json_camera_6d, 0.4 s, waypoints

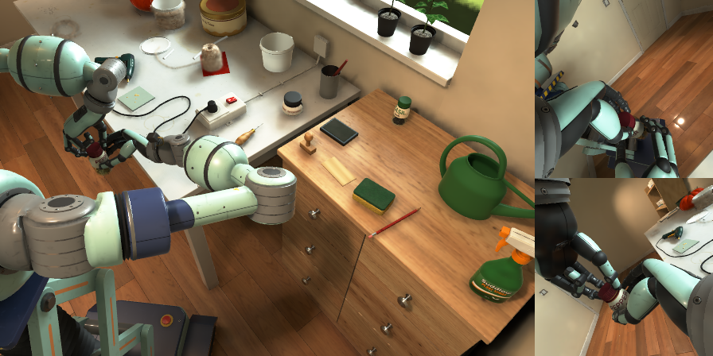R -420 -56 1011, -88 48 -1, -40 -71 58, 44, tips 15 16 124, 21 75 126, 4 75 125, -13 71 121. L -429 -77 979, 3 62 79, 92 -32 22, 27, tips 15 -26 124, 26 -66 125, 5 -69 125, -10 -42 56. Camera 1708, -3 -62 -78
{"right": {"position": [-0.420, -0.056, 1.011], "rotation": [-0.268, -0.512, -0.816, -0.396, -0.714, 0.578], "gripper": 0.044, "thumb": [0.015, 0.016, 0.124], "index": [0.021, 0.075, 0.126], "middle": [0.004, 0.075, 0.125], "ring": [-0.013, 0.071, 0.121]}, "left": {"position": [-0.429, -0.077, 0.979], "rotation": [-0.391, -0.718, 0.576, 0.920, -0.323, 0.222], "gripper": 0.027, "thumb": [0.015, -0.026, 0.124], "index": [0.026, -0.066, 0.125], "middle": [0.005, -0.069, 0.125], "ring": [-0.010, -0.042, 0.056]}}

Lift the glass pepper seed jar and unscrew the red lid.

{"right": {"position": [-0.420, -0.056, 1.011], "rotation": [-0.269, -0.512, -0.816, -0.396, -0.714, 0.578], "gripper": 0.052, "thumb": [0.015, 0.013, 0.124], "index": [0.021, 0.081, 0.125], "middle": [0.004, 0.081, 0.125], "ring": [-0.013, 0.081, 0.121]}, "left": {"position": [-0.429, -0.077, 0.979], "rotation": [-0.391, -0.718, 0.576, 0.920, -0.323, 0.222], "gripper": 0.012, "thumb": [0.020, -0.066, 0.105], "index": [0.021, -0.044, 0.117], "middle": [0.005, -0.048, 0.116], "ring": [-0.010, -0.042, 0.056]}}
